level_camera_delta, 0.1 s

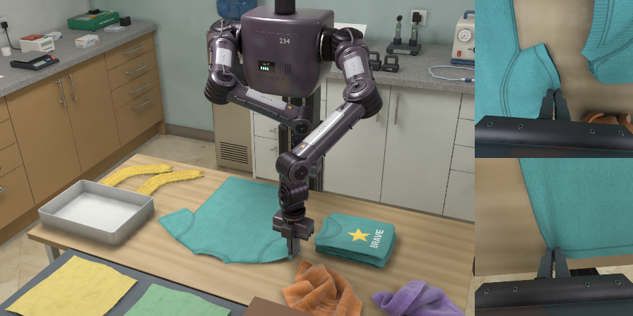R 180 971 1530, 0 100 0, -89 0 46, 4. L 113 971 1205, 0 100 0, 85 0 -53, 3. Base. Camera 985, -2 47 88, 100 5 0

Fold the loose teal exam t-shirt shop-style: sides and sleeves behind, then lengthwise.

R500503500500500500499 L501503500500500500501 B500500500
